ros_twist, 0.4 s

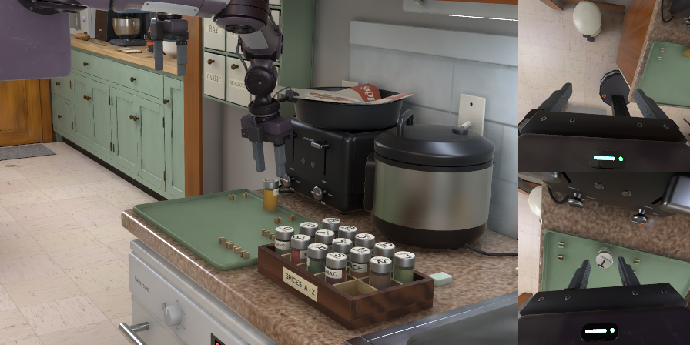R 577 -108 102, 17 4 -99, 26 -97 0, 48. L 510 243 291, 0 0 -100, 0 -100 0, 110. Base. Camera -370 -1468 527, 54 80 -25, 83 -55 1

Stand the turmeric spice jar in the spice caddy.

right_twist: {linear: {x: 0.002, y: -0.002, z: -0.054}, angular: {x: 0.00, y: 0.00, z: 0.00}}
right_gripper: {position: 0.048}
left_twist: {linear: {x: 0.000, y: 0.000, z: 0.000}, angular: {x: 0.00, y: 0.00, z: 0.00}}
left_gripper: {position: 0.110}
cmd_vel: {linear: {x: 0.000, y: 0.000}, angular: {z: 0.000}}
